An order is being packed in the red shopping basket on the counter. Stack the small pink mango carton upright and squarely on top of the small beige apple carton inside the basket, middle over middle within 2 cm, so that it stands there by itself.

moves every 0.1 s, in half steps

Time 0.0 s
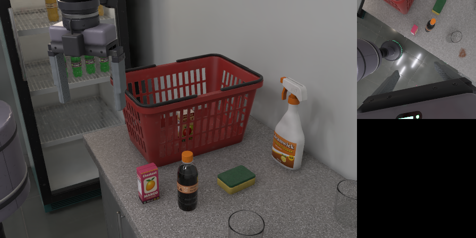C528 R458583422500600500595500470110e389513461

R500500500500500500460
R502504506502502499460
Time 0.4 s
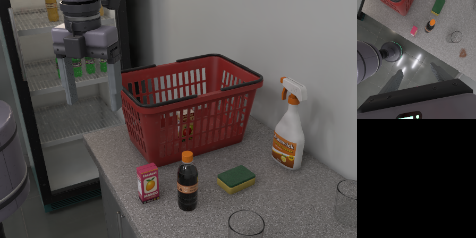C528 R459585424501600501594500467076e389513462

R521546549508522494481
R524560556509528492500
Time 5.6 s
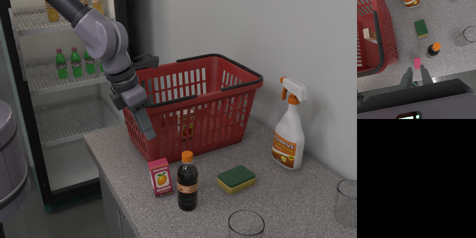C528 R480626466528595515547500412026e398516473

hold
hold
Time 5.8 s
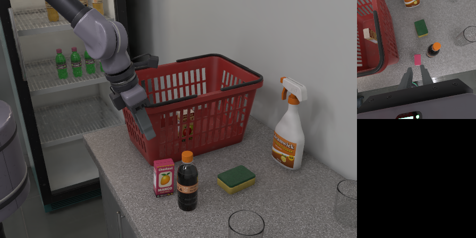C528 R480626466528595515547500412026e398516473

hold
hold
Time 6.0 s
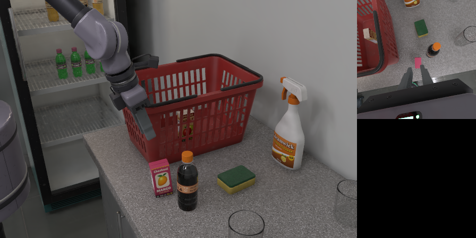C528 R480626466528595515547500412026e398516473

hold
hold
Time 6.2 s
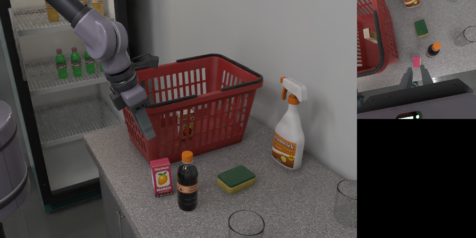C528 R480626466528595515547500412026e398516473

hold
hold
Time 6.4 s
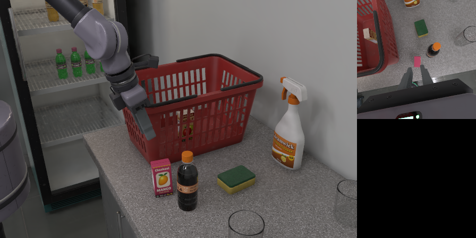C528 R480626466528595515547500412026e398516473

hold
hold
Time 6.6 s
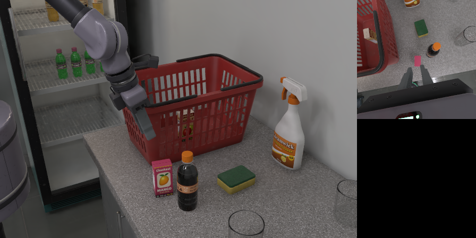C528 R480626466528595515547500412026e398516473

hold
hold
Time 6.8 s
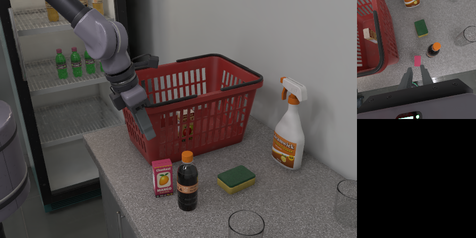C528 R480626466528595515547500412026e398516473

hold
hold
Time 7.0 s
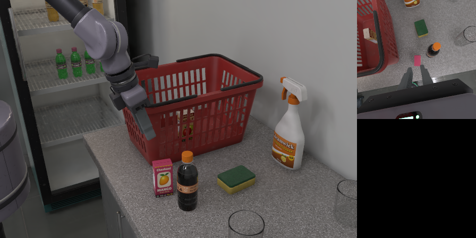C528 R480626466528595515547500412026e398516473

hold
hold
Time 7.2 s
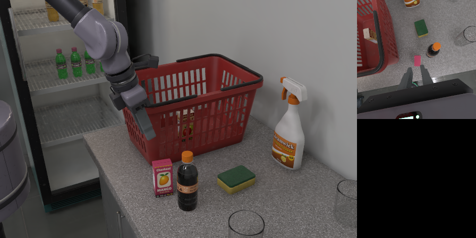C528 R480626466528595515547500412026e398516473

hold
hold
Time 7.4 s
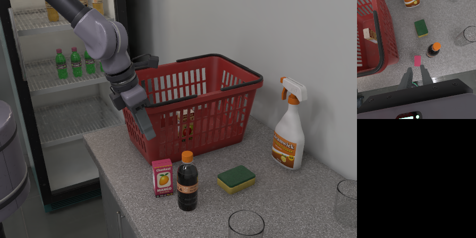C528 R480626466528595515547500412026e398516473

hold
R504506502500502500540
R508516504500506500540
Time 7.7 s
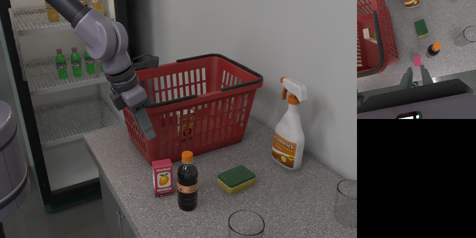C528 R480627466528595515547500412026e398516473

R513532505500510500540
R517544508500514500536
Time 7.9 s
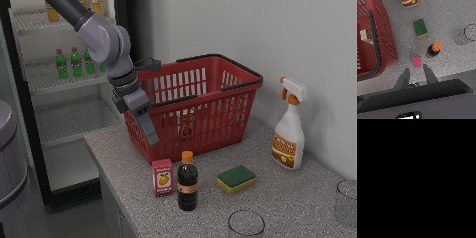C528 R482630467528595514544500410053e400518473

R520556508500518500500
R520566508499522498500
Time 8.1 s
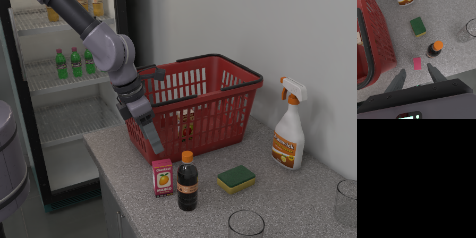C528 R484636468528595512537501407067e404521473

R519570506499520498500
R515570504499514498500
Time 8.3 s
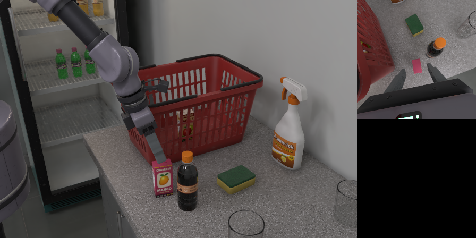C528 R486644468529595509530500405067e408525474

R512568504499508498500
R511564502
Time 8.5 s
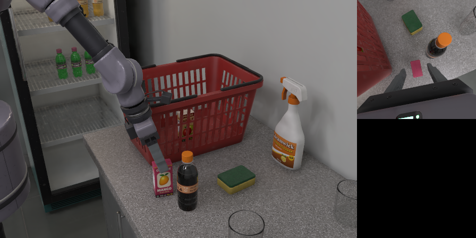C528 R487651469529595508527500404067e412530474

R509554503
R507544503
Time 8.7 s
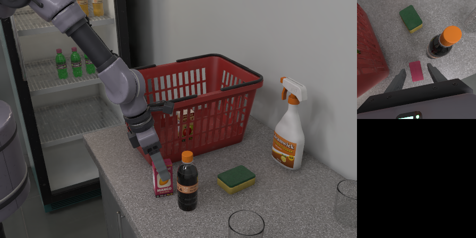C528 R488658469529595508527500404067e415534474

R504530502
R503518501
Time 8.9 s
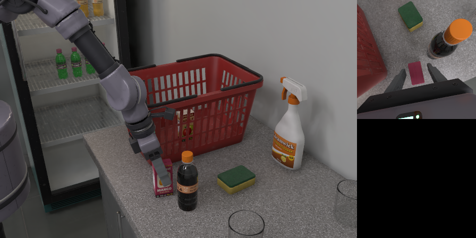C528 R489661469530595508527500404067e417537473

hold
hold
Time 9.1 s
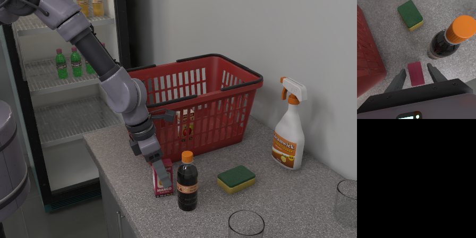C528 R489662469530595508527500404067e417537473

hold
R500500500500500500460
R502500499500500500460
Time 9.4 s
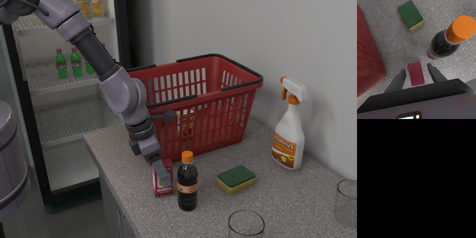C528 R489662469530595508527500404067e417537473

R502500499500500500460
R500500500
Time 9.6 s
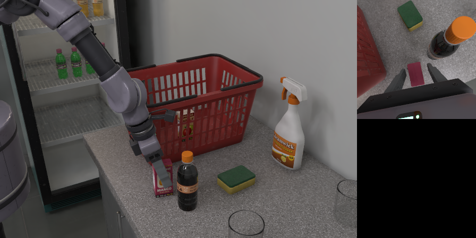C528 R489662469530595508527500404062e417537473

hold
R500500500500500500474
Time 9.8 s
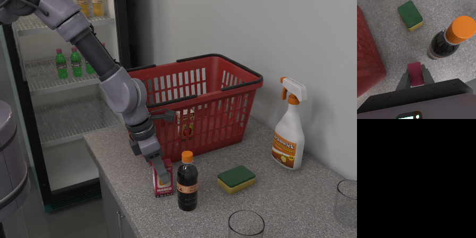C528 R489662469530595508527500404029e417537473

hold
R500500500500500500492
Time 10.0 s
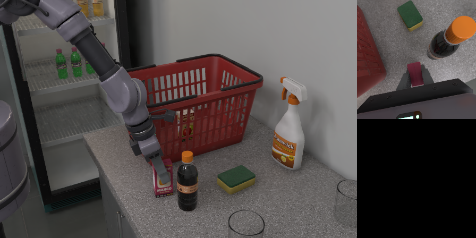C528 R489662469530595508527500404027e417537473

hold
hold
R500492500
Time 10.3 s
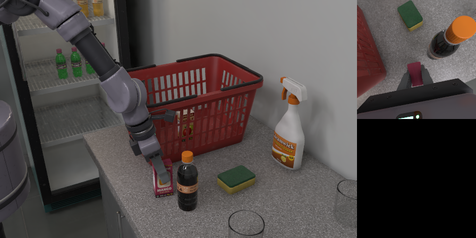C528 R489662469530595508527500404026e417537473

R500480500
R500458500500500500508
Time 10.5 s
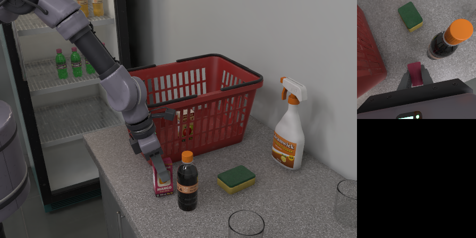C528 R489660469530595508527500404026e416536473

R500430500
R498410501501498502500
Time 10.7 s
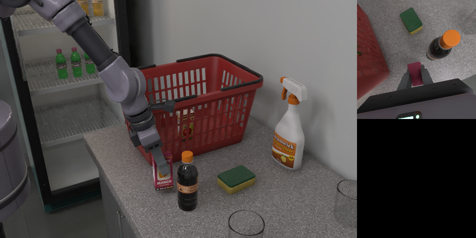C528 R489653469530595508527499404026e413532474

R498402501501496502500
R500400500500496500500
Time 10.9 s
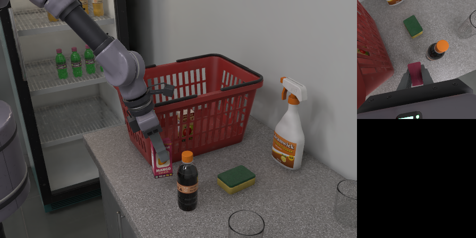C528 R489642469530595509528500404027e409526475

R500400500500496500500
R500398500501494502500
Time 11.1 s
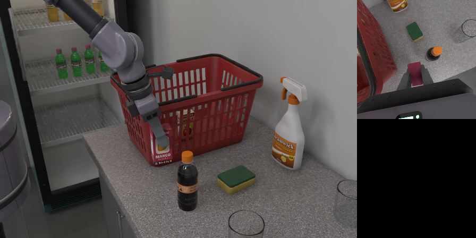C528 R489631469530595509529499404027e404521475

R500398500501494502500
R502400506501496502500
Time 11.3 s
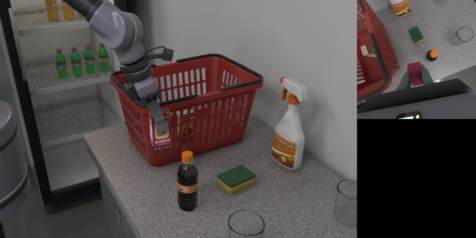C528 R489620469530595510532500405027e400517476

R506402515500496500500
R510410532500494500500
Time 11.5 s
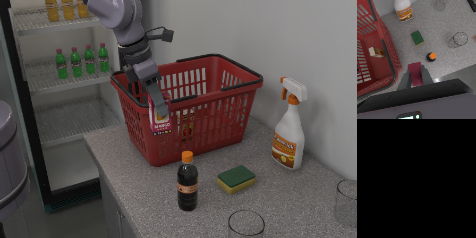C528 R489609471530595510533500406027e396514477

R513422551
R514442556501496502500
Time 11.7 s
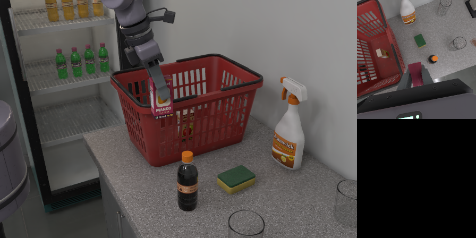C528 R491601476529595510534499406027e395513480

R512464545
R506484527502498499500
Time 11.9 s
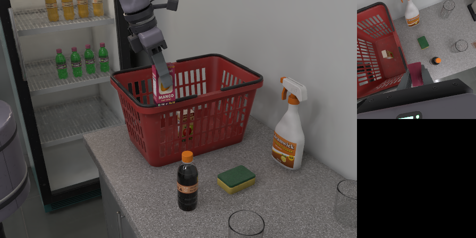C528 R492596481528595511536500407027e395513482

R502494511
hold
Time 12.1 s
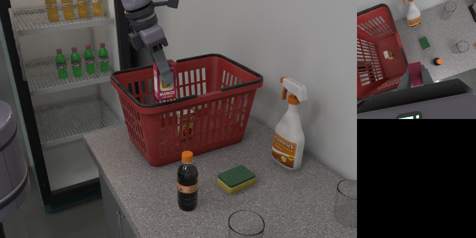C528 R492596483529595511536500407027e395512482

hold
hold
R505498514
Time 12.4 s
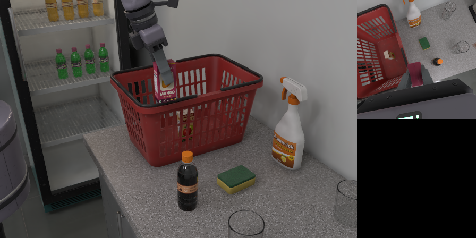C528 R492596483529595511536500407027e395513482

R508496533500498500500
R513494561500496500500
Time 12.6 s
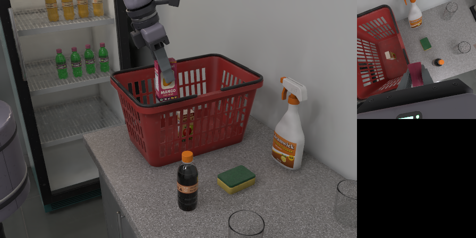C528 R493595486529595511537500407027e396513483

R518492582500496500500
R521492597500496500500
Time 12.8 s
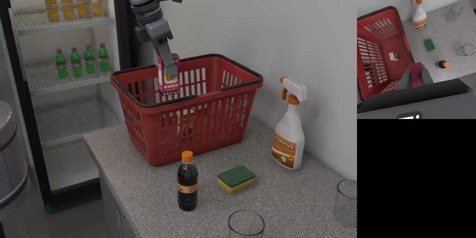C528 R495595495528595511538500407027e398514487

R522498603500496500500
R522506606502494499500
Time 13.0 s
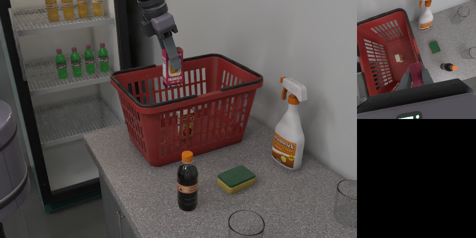C528 R497594507528595511539499408027e400517492

R524516605
R523532601502494499500
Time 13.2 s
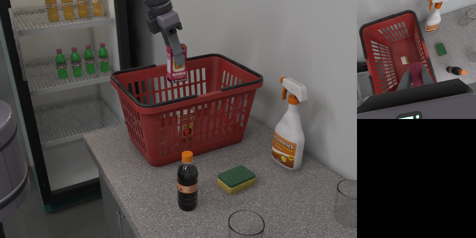C528 R500596518527595512541500409027e404520497

R521546595502494499500
R518564582502494499500
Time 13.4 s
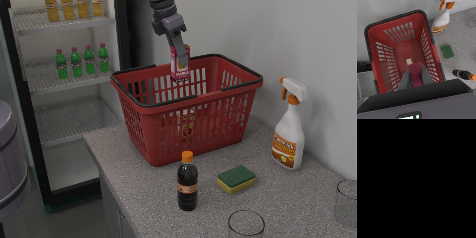C528 R502601529527596512543500410027e407525502

R516576569
R512586553501496497500
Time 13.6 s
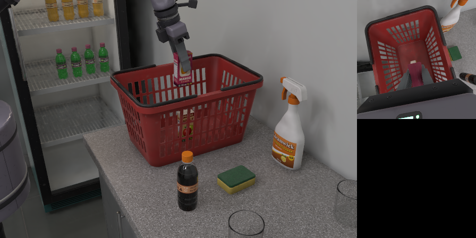C528 R504610537527596513544500410027e411530506

R508590536501496497500
R503582522502496499500
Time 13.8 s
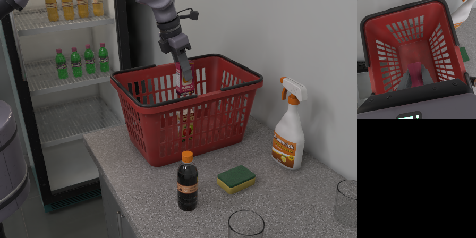C528 R505620541527595513546499411027e413535509

R502572511
R502558506
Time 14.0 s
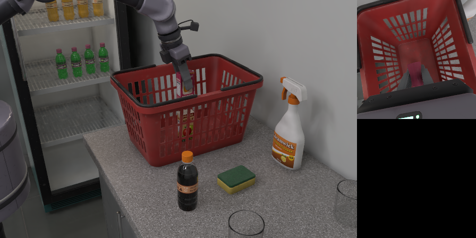C528 R505628543527595514547500412027e415538510

R501546502
R499530498
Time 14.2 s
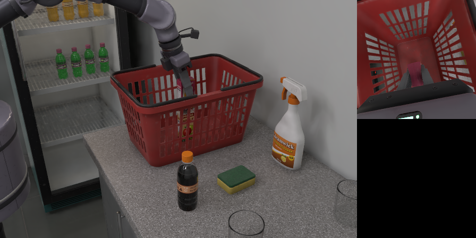C528 R506633543527595514547500412027e416541510

R499518498
hold
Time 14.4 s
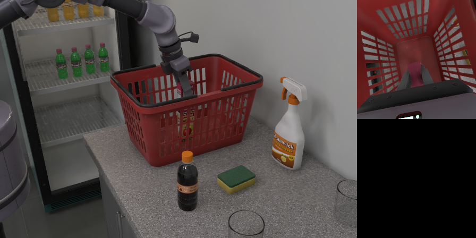C528 R506635543527595514547500412027e417541510

R500502500
hold
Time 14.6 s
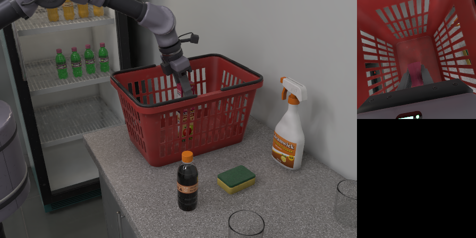C528 R506636543527595514547500412027e417541510

hold
R500500500500500500540
R500500500500500500540
R499500498500500500540
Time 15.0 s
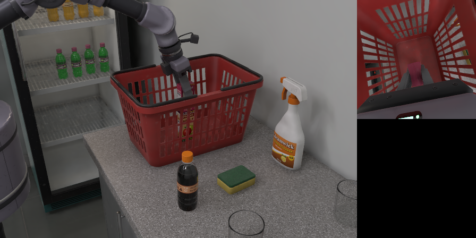C528 R506636543527595514547500412027e417541510

R499500498500500500540
R500500500500500500531
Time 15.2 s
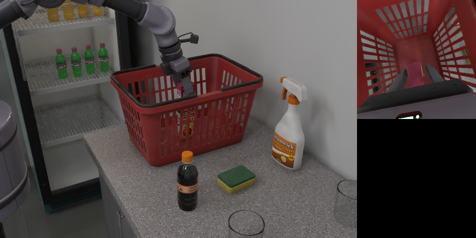C528 R505636543527595514547500412066e417541510

hold
R500498500
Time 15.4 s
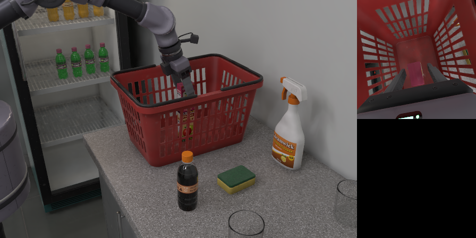C528 R506636543527595514547500412068e417541510

R497486499
R496468498
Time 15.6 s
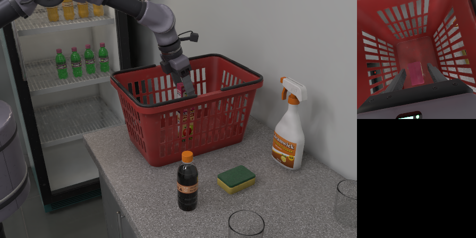C528 R505633543527595514547500412068e416540510

R492442496
R488418494
